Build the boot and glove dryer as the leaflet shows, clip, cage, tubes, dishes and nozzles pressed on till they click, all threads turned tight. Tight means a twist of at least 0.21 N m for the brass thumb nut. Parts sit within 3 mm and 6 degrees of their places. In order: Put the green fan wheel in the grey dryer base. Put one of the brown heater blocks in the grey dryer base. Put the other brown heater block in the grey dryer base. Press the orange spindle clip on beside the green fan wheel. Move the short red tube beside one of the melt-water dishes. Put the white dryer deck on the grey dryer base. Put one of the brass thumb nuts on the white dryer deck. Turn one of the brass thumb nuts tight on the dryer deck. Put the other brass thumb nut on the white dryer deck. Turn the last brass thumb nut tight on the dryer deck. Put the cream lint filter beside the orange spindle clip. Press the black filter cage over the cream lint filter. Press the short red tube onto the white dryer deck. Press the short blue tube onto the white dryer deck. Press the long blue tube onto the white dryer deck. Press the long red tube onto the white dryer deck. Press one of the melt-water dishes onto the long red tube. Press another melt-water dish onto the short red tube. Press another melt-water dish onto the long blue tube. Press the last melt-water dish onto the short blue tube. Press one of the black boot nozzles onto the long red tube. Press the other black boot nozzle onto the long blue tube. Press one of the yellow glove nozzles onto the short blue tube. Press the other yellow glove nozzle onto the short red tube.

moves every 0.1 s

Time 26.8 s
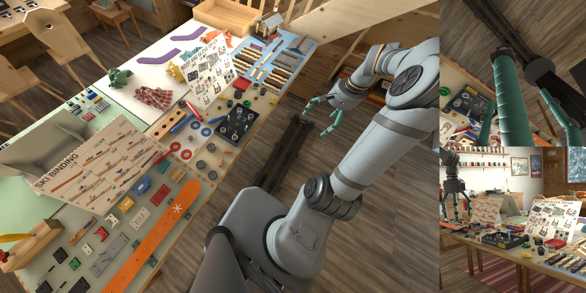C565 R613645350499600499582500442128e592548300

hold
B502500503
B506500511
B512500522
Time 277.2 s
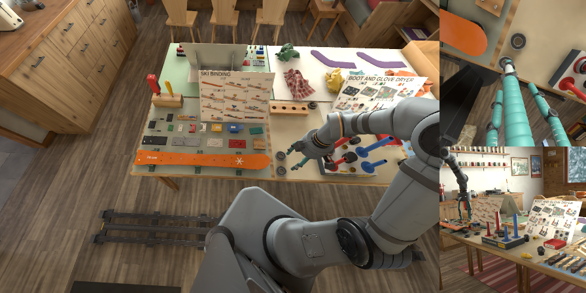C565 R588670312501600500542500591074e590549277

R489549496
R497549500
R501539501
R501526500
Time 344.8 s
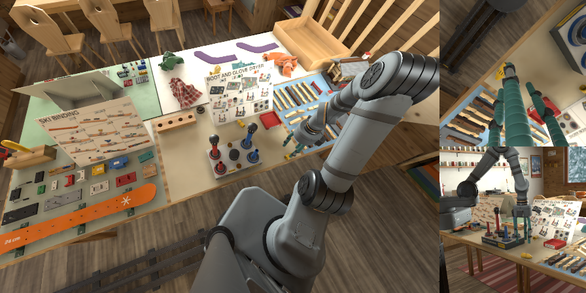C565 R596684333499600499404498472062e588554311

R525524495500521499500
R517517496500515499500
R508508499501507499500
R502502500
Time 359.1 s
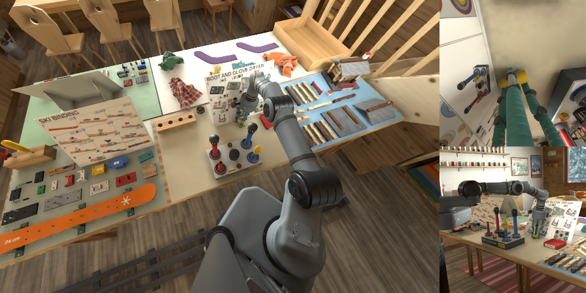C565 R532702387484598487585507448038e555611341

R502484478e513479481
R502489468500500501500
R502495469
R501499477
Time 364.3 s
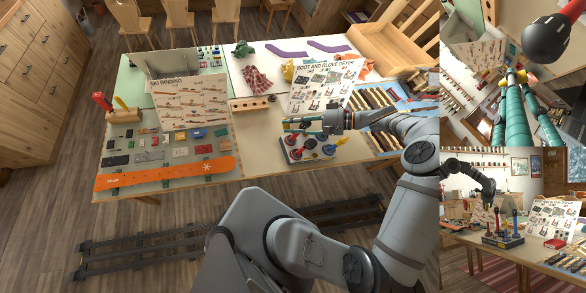C565 R578644344420552531554584498038e614573277

R542485474519497519500
R542487473519498519500
R542492473519499518500
R539506475519499517500
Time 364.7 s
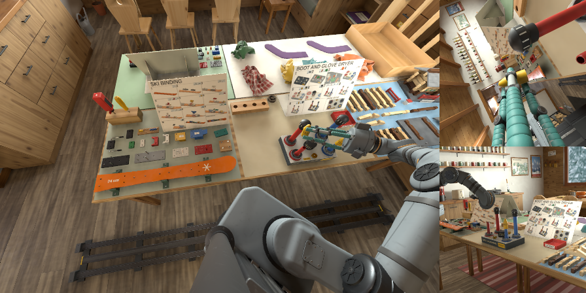C565 R597640333410518540530592525038e631587268

R533522479516499515500
R522537487510500510500e523560498
R511544494505501505500
R502538498
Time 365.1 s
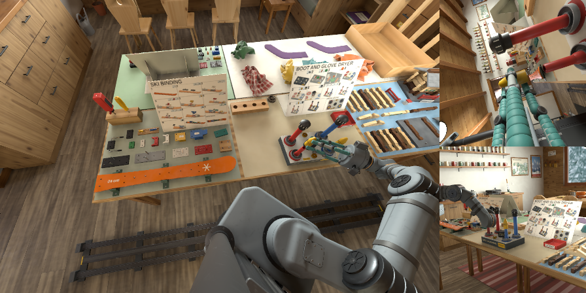C565 R605656328409500541517591538038e641612267

R500527500
R500514500
hold
hold
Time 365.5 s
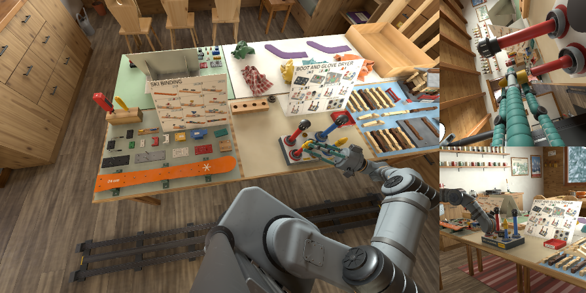C565 R605661328409501542518591537038e642618268

hold
R501506501
R503510502501500500500
R502508503
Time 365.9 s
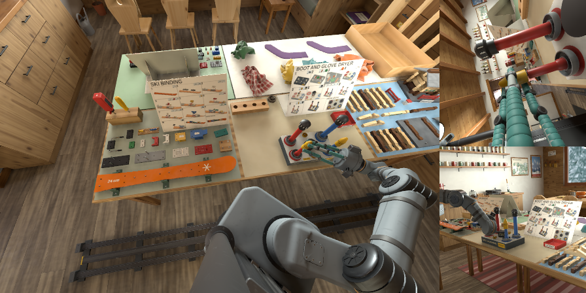C565 R606663328409500541518591538038e643620269

R501504501
R500504500500500500500
R500505500
R500504500
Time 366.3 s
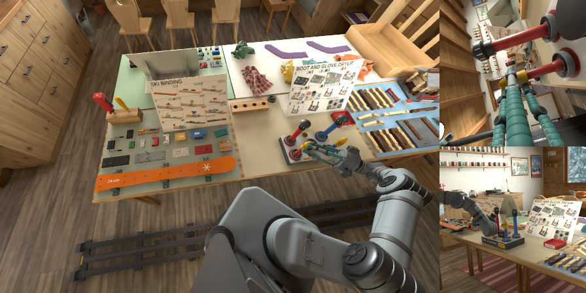C565 R606665328409500541517591538038e643623270

hold
hold
hold
R500506500
R500511500
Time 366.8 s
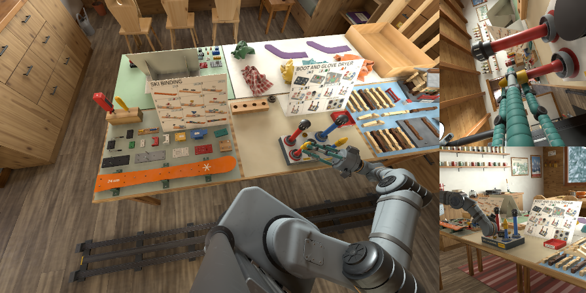C565 R606665329409500542517591538038e643623270

R500514501
R500513501
R500511501
hold
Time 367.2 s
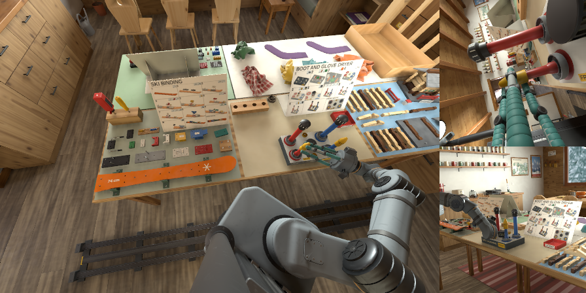C565 R606668329409498542516591539038e644627271

hold
R499504500
R499499500
hold
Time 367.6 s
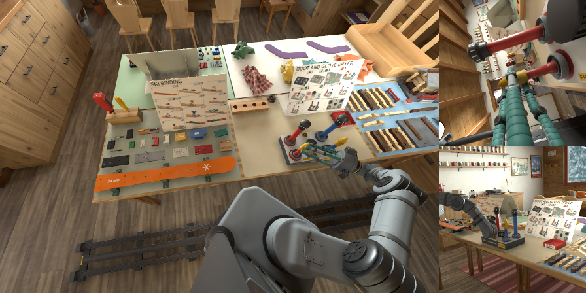C565 R606668328409500542517591538038e643625270

R500499500
hold
hold
R500501501
R500503501
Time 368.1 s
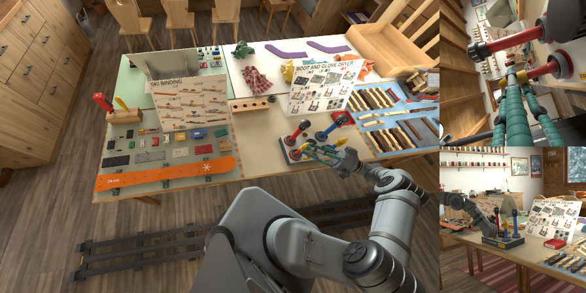C565 R606668328409500541517591538038e643625270

R500502500
R500501500500500500516
hold
hold
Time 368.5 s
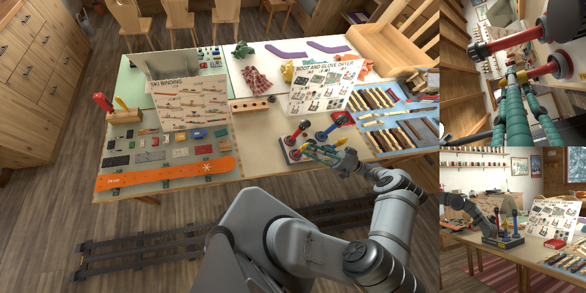C565 R606668328409500541517591538042e643625270

hold
hold
hold
R502500499
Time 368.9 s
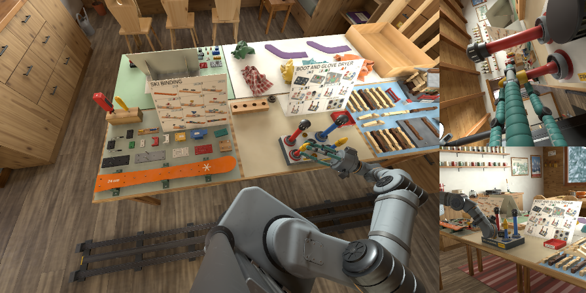C565 R606668328409500541517591538054e643625270

R510500496
R519499491
R524495488
R524488488
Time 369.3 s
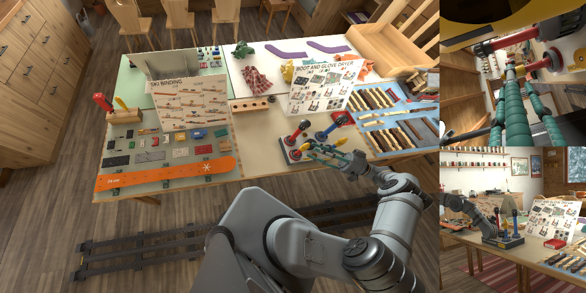C565 R614666324409500542517591538054e646626267

R516473492e505484490
R506460497e500471492
R500455499
R500456500
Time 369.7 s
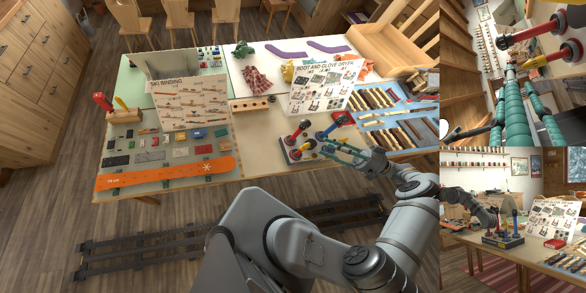C565 R618648323409500542518591538054e648615263

R500465500
R500477500
R500489500
hold
